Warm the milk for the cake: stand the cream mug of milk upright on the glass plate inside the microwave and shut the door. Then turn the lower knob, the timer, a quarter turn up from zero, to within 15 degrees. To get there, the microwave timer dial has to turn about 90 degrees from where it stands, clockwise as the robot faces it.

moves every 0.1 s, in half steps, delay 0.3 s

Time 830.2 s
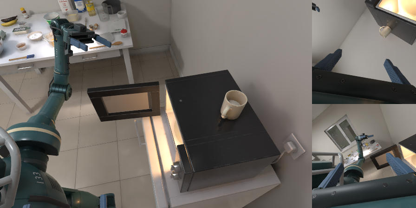C551 R460590272479507597594530518110e478654188 L445605408582508443549543576110e379666410

hold
R500494500 L500496500
R500482500e500482500 L500482500e500482500
R500466500e500466500 L500466500e500466500
R500454500e500454500 L500452500e500452500
R500446500e501446502 L500446500e499446503
R500450500e501452502 L500450500e498450501
R500456500e501456502 L500456500e500456500
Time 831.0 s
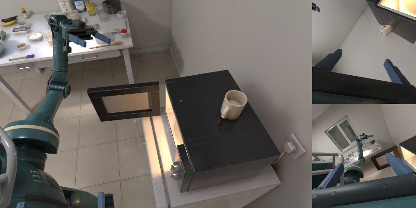C551 R460584272479507597594530518110e478650189 L445600408582508443549543576110e379662410

R500458500e500458500 L500458500e500458500
R500460500e500460500 L500460500e500460500
R500466500e499466498 L500466500e502466499
R500478500e497478497 L500478500e503478497
hold
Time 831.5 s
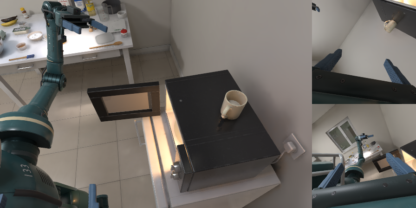C551 R460572272479507597594530518110e478638189 L445587408582508443549543576110e379650410

hold
hold
hold
hold
L513500483493504505500
